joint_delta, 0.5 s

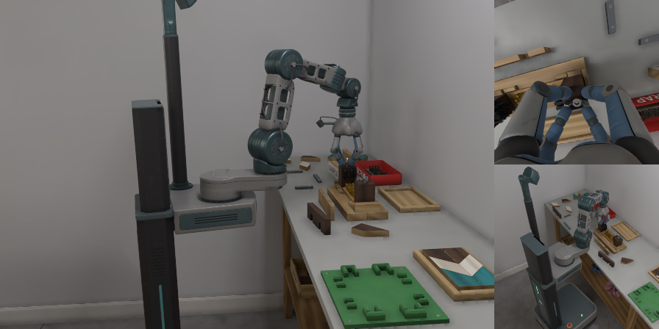R joints 12 -31 6 110 0 64 -1, 539 75 998, 0 0 -100, 94 34 0, 33, tips 0 -25 157, 25 0 157, 0 27 157, -27 0 157. Torso joints 583. Base. Camera -193 -1597 1407, 21 95 -22, 98 -22 -3

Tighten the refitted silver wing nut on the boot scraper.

R503495483514500503502538t500480500i519500500m500518500r482500500 B500500500
